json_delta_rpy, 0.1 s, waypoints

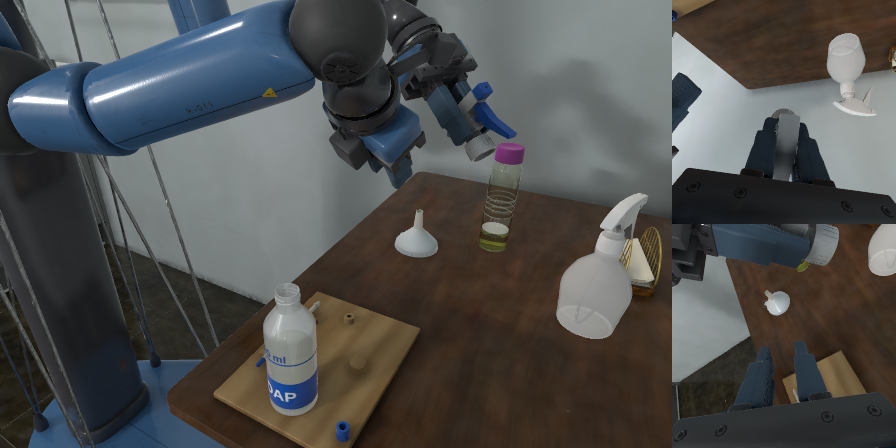R 530 106 254, -6 69 -73, 91 -26 -32, 26. L 598 197 287, 67 -32 -67, 49 87 7, 21. Base. Camera 721 -364 444, -44 77 -47, 87 49 0

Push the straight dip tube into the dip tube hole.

{"right": {"position": {"x": -45.0, "y": -34.0, "z": -85.1}, "rotation": {"roll": -20.0, "pitch": -3.8, "yaw": 10.3}}, "left": {"position": {"x": 2.0, "y": -19.6, "z": -2.8}, "rotation": {"roll": -19.8, "pitch": 19.7, "yaw": 7.6}, "grip": 0.00}, "base": {"forward": -0.1, "left": -0.2, "turn_left": 0.0}}
